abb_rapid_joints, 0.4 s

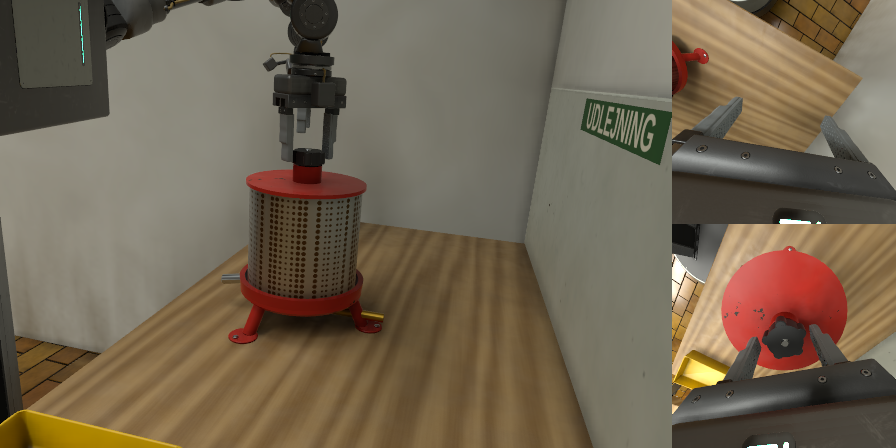R joints 122 -6 -128 87 -50 34 -124, 537 -6 294, 1 0 -100, 78 63 1, 69. L joints 125 49 -128 107 -73 19 143, 494 395 296, 0 0 -100, 0 100 0, 110. Torso joints 747. Base. Camera 600 -857 426, -1 96 -28, 100 3 7
T_ROB_R: MoveAbsJ [122.0,-6.3,-128.1,86.6,-49.6,33.7,-124.4], vmax, fine, tool0;
T_ROB_R: g_MoveTo 68.7;
T_ROB_L: MoveAbsJ [125.1,48.6,-128.3,106.5,-73.5,18.5,143.0], vmax, fine, tool0;
T_ROB_L: g_MoveTo 110.0;
Set_torso [746.5];
Set_base [0.0,0.0,0.0];

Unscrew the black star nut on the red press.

T_ROB_R: MoveAbsJ [118.5,-4.6,-122.0,84.7,-57.9,31.4,-93.5], vmax, fine, tool0;
T_ROB_L: MoveAbsJ [125.1,48.5,-128.4,106.4,-73.5,18.6,143.0], vmax, fine, tool0;
Set_base [0.1,0.0,0.0];
